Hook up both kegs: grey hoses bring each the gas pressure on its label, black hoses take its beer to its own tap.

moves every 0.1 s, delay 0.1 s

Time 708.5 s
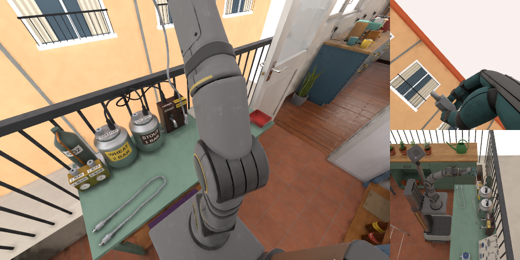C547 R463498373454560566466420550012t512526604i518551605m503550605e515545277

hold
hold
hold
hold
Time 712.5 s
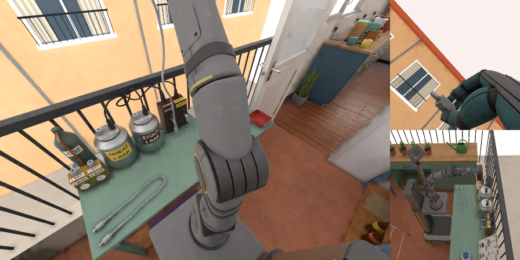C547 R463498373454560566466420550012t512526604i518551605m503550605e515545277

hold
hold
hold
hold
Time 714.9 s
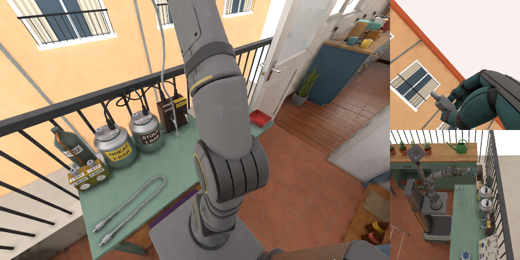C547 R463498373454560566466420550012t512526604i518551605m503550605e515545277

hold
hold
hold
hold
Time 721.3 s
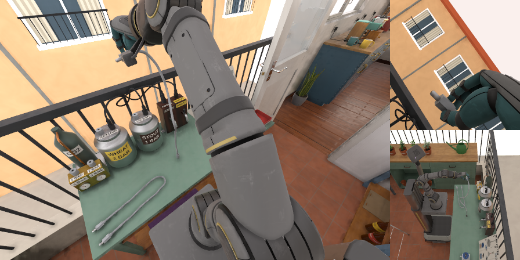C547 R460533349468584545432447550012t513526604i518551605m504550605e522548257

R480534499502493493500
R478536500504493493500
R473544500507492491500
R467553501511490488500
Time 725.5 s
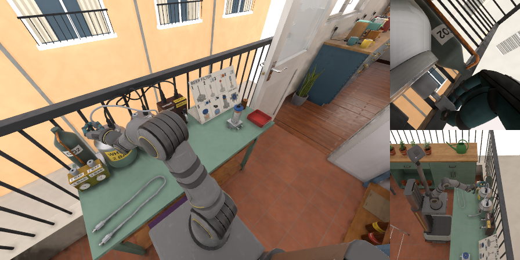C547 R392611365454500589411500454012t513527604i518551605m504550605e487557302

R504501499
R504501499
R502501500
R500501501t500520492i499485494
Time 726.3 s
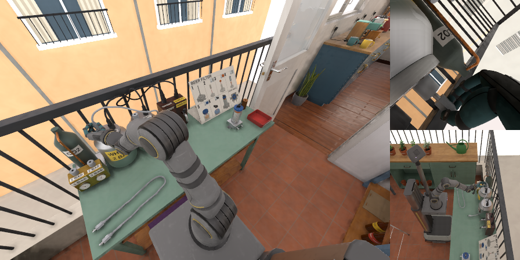C547 R393612365454500589411500454011t513527604i518552606m504550605e487557302

hold
R501503501t502530485i499478489m501491496
R502505502t504538477i499472484m501488494
R502506502t505539476
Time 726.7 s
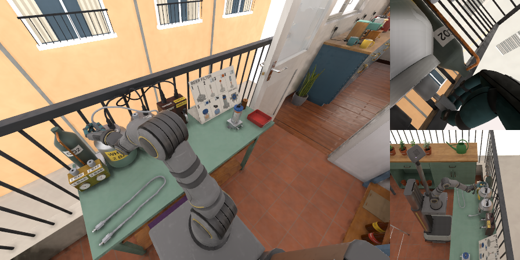C547 R393612365454500589411500454011t513527604i517551605m504550605e486558302

R502507502i500471484m500487494
R503510503
R503511503
R504512504
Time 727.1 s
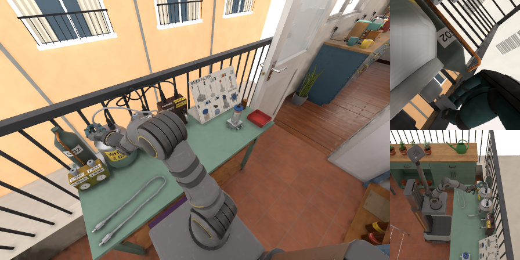C547 R393614365454499589411499454010t513528604i517552605m504550605e486558303

R504515504
R505517504
R505518504i499471485m500486493
R503517503
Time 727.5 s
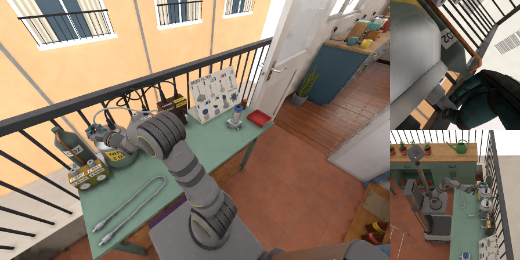C547 R393616366454498589411499454010t512529603i517552606m504551605e485559304

R502514502
R501513501
R501512500
R501507500
R501501500
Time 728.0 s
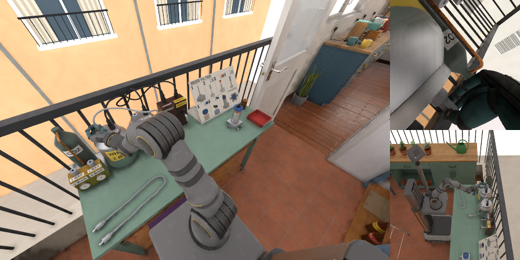C547 R392616366454498589411498454010t510529603i517552606m501551605e484560305

R501497500
R501494500
Rt507538477i498469484m502484492
hold
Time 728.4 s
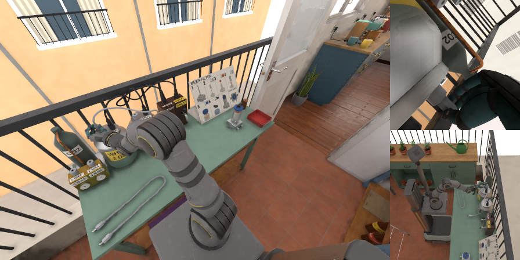C547 R393615365454500589411500454010t512529603i518552606m502550605e485559303

R501500500
R501504500t506540476
R501505500
hold
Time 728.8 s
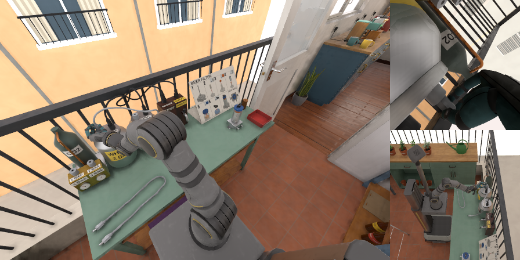C547 R393615365454500589411500454010t513528604i518551606m500549605e485559303

hold
R501502500t506540477m504485493
R501501500t504531485i499478489m504490495
Rt501508497i500495497m503501499
Rt500492500i500507499m502510500
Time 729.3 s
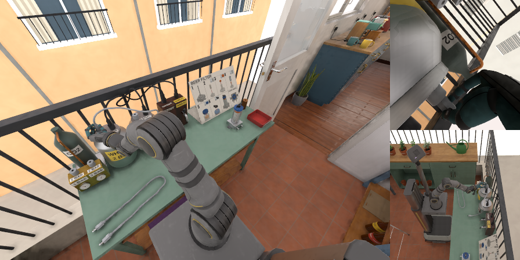C547 R393615365454500589411500454010t513528604i517552606m500549605e485559303

Rt500489500i500509499m500512500
Rt500488500i500509500m501511500
Rt500493500i500505500m502505500
Rt500498500i500501500m501501500
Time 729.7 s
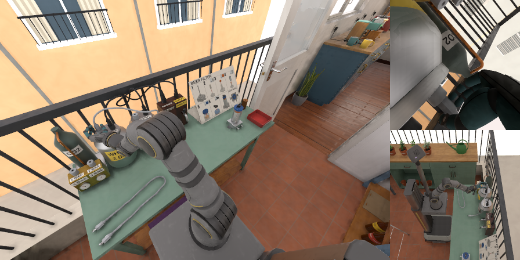C547 R393616365454500589411500454029t513519604i517560605m502560605e485559303

Rt500501500i500499500
R501499500m500499500
hold
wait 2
R507499487499497500500t500497500i500503500m500503500
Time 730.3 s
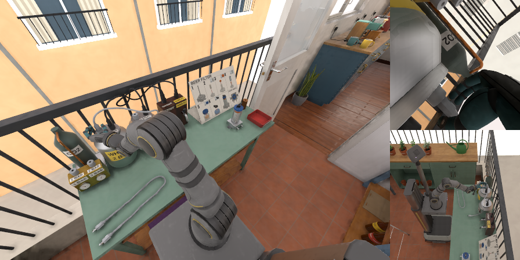C547 R393616365454500589411500454031t513518604i517561605m503561605e485559303

R516498473497494499500
R529499454494488497500
R539503446492484495500
R548513453488483492500
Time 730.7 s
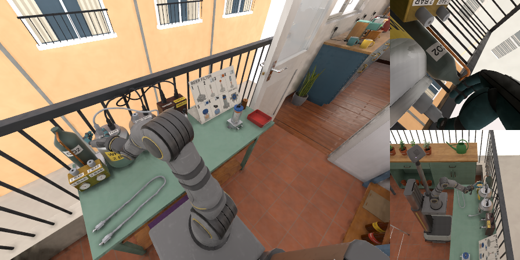C547 R399615354447505585415500447036t513515604i518564605m503564605e490555300

R553522469485485489500
R555530493482491486500
R555534512480496484500
R556535528479502482500
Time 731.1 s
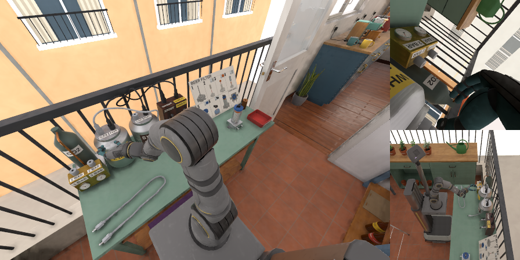C547 R416623344437525573424499435037t513515604i517564605m503564605e501549294

R556536536479505481500
R557536540480508481500
R557536541482511480500
R557535541483513480500
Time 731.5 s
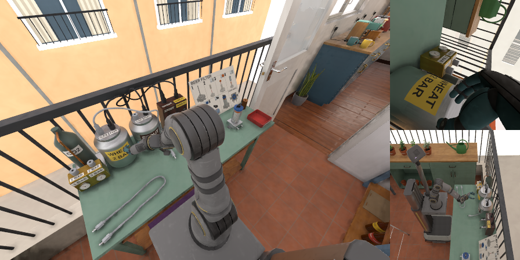C547 R435636355449555566421500439037t513515604i517564605m503564605e504549297

R557535540484514479500
R556536540484515478500
R554538538485515477500
R547541533487514478500
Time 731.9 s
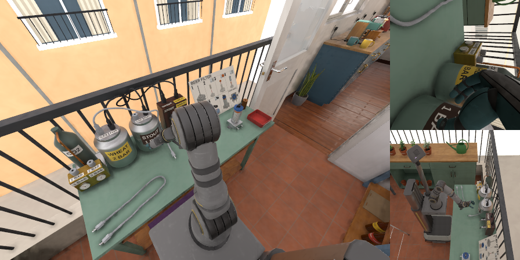C547 R455650369475576560413510452037t513515604i517564605m503564605e504551303

R538542527489512479500
R523540518490508483500
R512534510492504487500
R504522504495502492500
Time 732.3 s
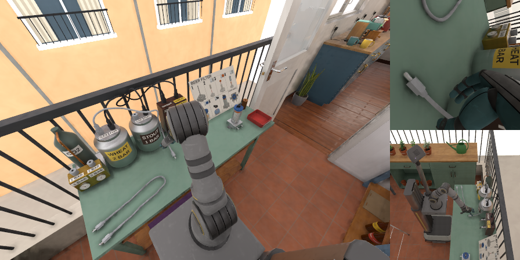C547 R468664377501587550411524460037t513515604i517564605m503564605e499558312

hold
R500503500
hold
hold
hold
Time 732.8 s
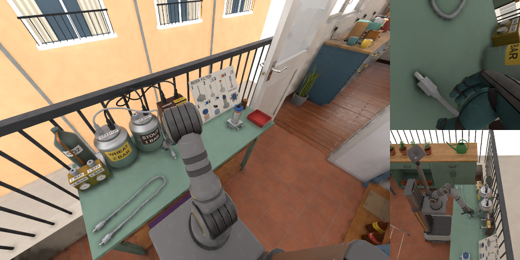C547 R469668377506588547412527461037t513515604i517564605m503564605e496561316

hold
R499499500
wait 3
R505502487495499498500t500503500i500498500m500497500
R509505477490498496500t500505500i500495500m500495500
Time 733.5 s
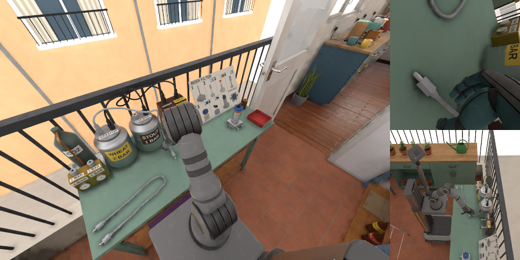C547 R469668377506588547412527461037t513515604i517564605m503564605e496561315

R509512477491498496500
R506519487t500504500i500496500m500495500
R502520496t500503500i500496500m500495500
R500516500t500503500i500496500m500495500
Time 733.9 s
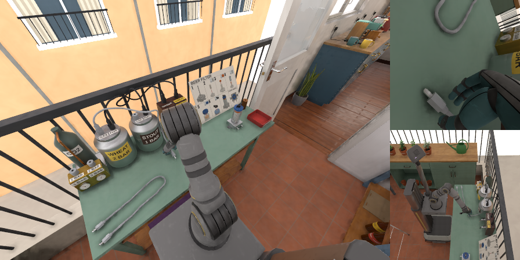C547 R471672370509591540414527457027t513520604i517559605m503559605e495561315

R500509500t500503500i500496500m500495500
Rt500503500i500496500m500495500
Rt500503500i500496500m500495500
Rt500503500i500495500m500495500
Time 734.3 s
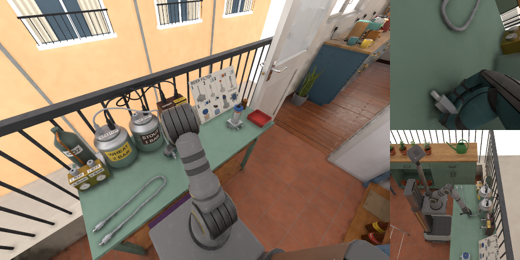C547 R471676370509591540414527456018t513523604i517554605m503553605e494563318

Rt500501500i500495500m500495500
Rt500499500i500497500m500501500
Rt500508498i500496498m500498498
R500497500t501517495i500493497m500496498
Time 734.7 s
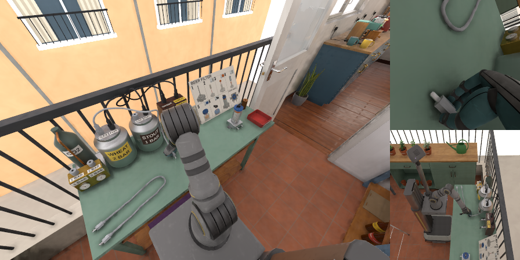C547 R471676370509591540414527456015t513522605i518550606m503549606e494563318

R499484499501499503500t502519494i500491496m500494497
R496468497503498506500t502514496i500493497m500496498
R485449489506495512500i499492497m501495498
R474436480507492517500
